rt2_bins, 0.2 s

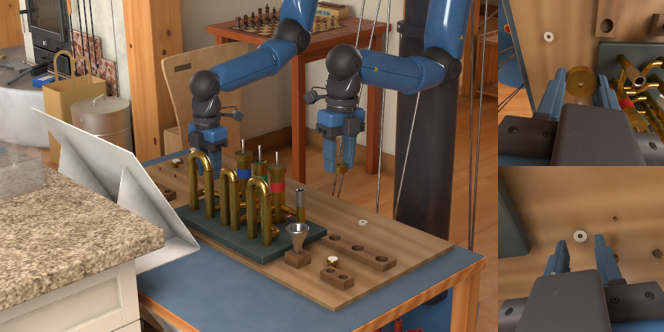R 508 -180 56, 0 0 -100, 4 -100 0, 35. L 451 203 167, 6 0 -100, 99 -15 6, 39. Base. Camera 1668 1336 829, -60 -71 -37, -75 66 -3

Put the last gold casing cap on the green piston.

0 128 128 128 128 128 128 160 148 97 151 124 131 200 177 128 128 128
